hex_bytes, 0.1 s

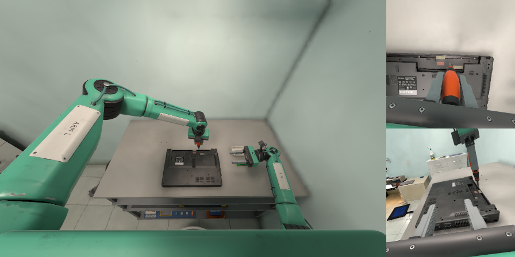R 226 642 390, -99 12 -1, -1 0 100, 50. L 33 619 478, 4 99 15, 99 -2 -13, 26. Base. Head 0 46. Camera 759, 0 72 69, 100 0 0

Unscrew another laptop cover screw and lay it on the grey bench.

8008008008008008008BD82A8EC8097F078FA46FFF800800800800800
